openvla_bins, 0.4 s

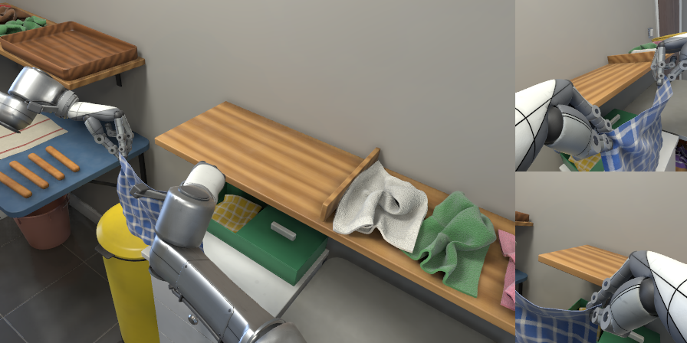R -138 47 840, -31 36 88, 45 -76 47, 0, tips 18 44 133, 27 52 135, 6 47 134, -12 47 60. L -319 -43 940, 36 89 28, -91 40 -12, 0, tips 18 -45 135, 28 -54 136, 8 -52 136, -11 -47 60. Base. Camera 1637, 7 -80 -60

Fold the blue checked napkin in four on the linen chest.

125 153 146 127 139 134 0 128 128 128 128 128 128 128 128 128 128 128 128 126 153 147 134 121 121 0 128 128 128 128 128 128 128 128 128 128 128 128 128 128 128
